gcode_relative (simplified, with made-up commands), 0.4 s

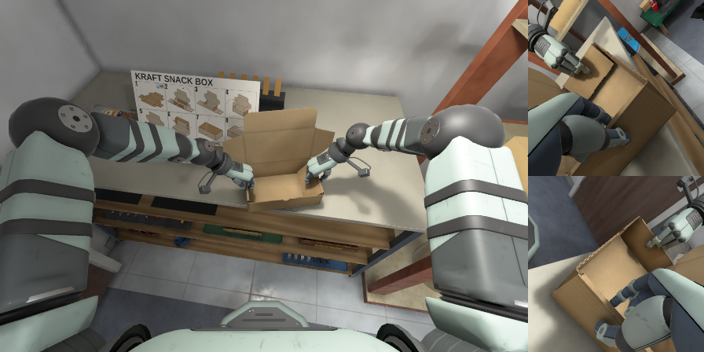R 531 -167 54, 0 -4 -100, -12 99 -4, 12, tips 13 25 103, 13 62 105, 5 37 60, -9 34 53. L 506 63 53, 2 -1 -100, -10 99 -1, 0, tips 14 -42 104, 13 -54 104, 5 -39 51, -8 -36 47. Base. Head 0 55. Camera 123 1 669, 57 0 -82, 0 -100 0

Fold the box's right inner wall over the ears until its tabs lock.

T1 G91 G1 X0.8 Y-4.2 Z0.2 A0.2 B-0.2 C0.4 S5.0
T1 M100 (thumb) 0.1 3.0 0.4
T1 M100 (index) -0.1 -2.8 0.1
